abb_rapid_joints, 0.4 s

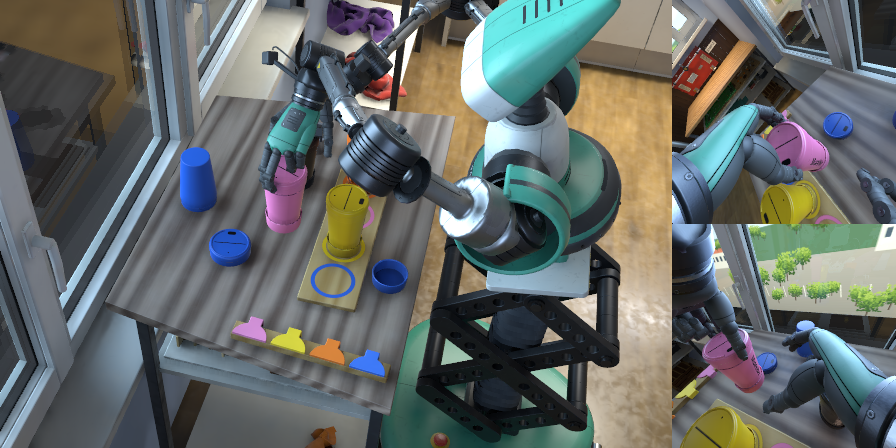R joints 107 60 -93 131 56 -38 99, 479 1 191, 0 72 -69, 99 8 9, 92, tips 15 -7 124, 24 101 126, 6 100 125, -10 40 66, -22 39 60. L joints 143 21 -116 100 103 -105 137, 485 109 219, -2 0 -100, -31 -95 1, 74, tips 16 -4 125, 24 -92 125, 7 -93 125, -10 -43 56, -22 -42 50. Torso joints 183. Base. Camera 173 1259 1333, 12 -68 -72, -97 -23 5
T_ROB_R: MoveAbsJ [106.6,59.7,-93.0,130.5,56.3,-37.5,99.1], vmax, fine, tool0;
T_ROB_R: g_MoveTo 92.4;
T_ROB_R: Set_thumb [14.6,-6.7,124.2];
T_ROB_R: Set_index [24.3,101.2,125.6];
T_ROB_R: Set_middle [6.2,100.3,125.2];
T_ROB_R: Set_ring [-9.7,40.1,65.8];
T_ROB_R: Set_little [-21.6,38.7,59.9];
T_ROB_L: MoveAbsJ [143.3,20.8,-116.4,100.3,103.4,-104.5,137.1], vmax, fine, tool0;
T_ROB_L: g_MoveTo 73.7;
T_ROB_L: Set_thumb [15.7,-3.7,124.9];
T_ROB_L: Set_index [24.3,-91.6,125.4];
T_ROB_L: Set_middle [6.7,-93.3,125.1];
T_ROB_L: Set_ring [-10.2,-42.9,55.9];
T_ROB_L: Set_little [-22.0,-41.8,50.4];
Set_torso [183.3];
Set_base [0.0,0.0,0.0];

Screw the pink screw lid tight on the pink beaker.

T_ROB_R: MoveAbsJ [84.1,54.4,-82.9,128.8,25.5,-28.2,132.0], vmax, fine, tool0;
T_ROB_R: g_MoveTo 93.8;
T_ROB_R: Set_thumb [14.7,-7.4,124.2];
T_ROB_R: Set_index [24.2,101.5,125.6];
T_ROB_R: Set_middle [6.2,101.6,125.1];
T_ROB_R: Set_ring [-9.8,40.2,65.7];
T_ROB_R: Set_little [-21.5,38.6,59.9];
T_ROB_L: MoveAbsJ [146.6,17.8,-119.1,96.3,109.7,-106.5,140.7], vmax, fine, tool0;
T_ROB_L: g_MoveTo 58.9;
T_ROB_L: Set_thumb [19.9,-62.1,108.6];
T_ROB_L: Set_index [21.0,-59.4,121.6];
T_ROB_L: Set_middle [6.6,-61.2,119.0];
T_ROB_L: Set_ring [-10.4,-43.2,55.8];
T_ROB_L: Set_little [-21.4,-41.4,50.6];
Set_base [-0.1,0.0,0.0];
